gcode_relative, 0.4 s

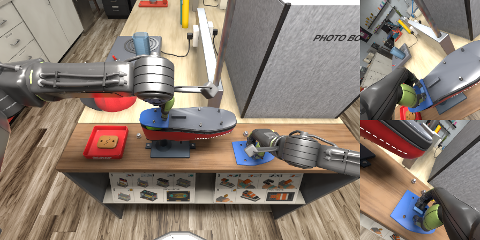R 413 -257 840, 3 0 -100, 100 3 3, 20, tips 15 29 124, 24 63 126, 6 64 126, -10 40 66, -21 39 60. L 441 42 1006, -2 10 -100, -100 2 2, 4, tips 16 -36 125, 15 -65 125, 7 -45 62, -10 -43 56, -22 -42 51. Base. Head 0 50. Camera 99 -1 1387, 64 0 -77, 0 -100 0

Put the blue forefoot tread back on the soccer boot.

T1 G91 G1 X0.6 Y0.2 Z0.1 A-0.4 B-0.1 C0.3 S11.0
T1 M100 (thumb) -0.2 3.0 0.1
T1 M100 (index) -0.8 0.0 -0.7
T1 M100 (middle) 0.0 -1.4 -0.7
T2 G91 G1 X0.3 Y0.1 Z4.8 A0.0 B0.0 C0.0 S21.8
T2 M100 (thumb) -0.1 15.9 0.5
T2 M100 (index) -0.2 -11.5 0.2
T2 M100 (middle) 0.0 0.2 5.4
T2 M100 (ring) 0.2 -0.5 4.1
T2 M100 (little) -0.8 1.2 4.5
